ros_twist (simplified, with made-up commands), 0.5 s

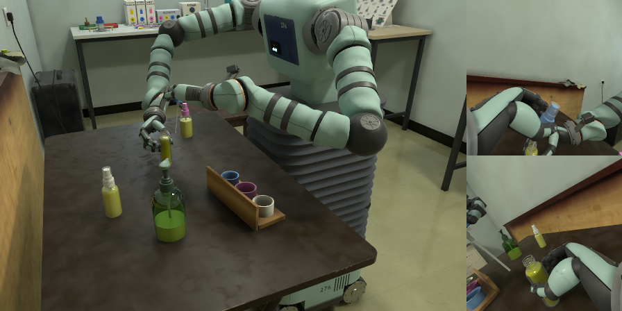R 532 101 806, -36 87 -35, 93 36 -5, 25, tips 11 19 104, 18 56 106, 3 57 106. L 482 110 931, 5 -88 -47, -95 10 -29, 16, tips 13 -25 104, 20 -53 105, 5 -54 105. Base. Camera 715 1053 1235, -34 -83 -44, -92 38 -1

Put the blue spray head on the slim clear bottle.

right_twist: {linear: {x: -0.002, y: 0.000, z: -0.022}, angular: {x: 0.00, y: 0.00, z: 0.00}}
right_gripper: {position: 0.010}
right_thumb: {thumb_x: 0.003, thumb_y: 0.002, thumb_z: 0.002}
right_index: {index_x: 0.000, index_y: 0.000, index_z: 0.000}
right_middle: {middle_x: 0.000, middle_y: 0.000, middle_z: 0.000}
left_twist: {linear: {x: 0.075, y: 0.008, z: 0.052}, angular: {x: -0.62, y: 0.45, z: 0.63}}
left_gripper: {position: 0.001}
left_thumb: {thumb_x: 0.000, thumb_y: 0.000, thumb_z: 0.000}
left_index: {index_x: 0.000, index_y: 0.000, index_z: 0.000}
left_middle: {middle_x: 0.000, middle_y: 0.000, middle_z: 0.000}
cmd_vel: {linear: {x: 0.000, y: 0.000}, angular: {z: 0.000}}
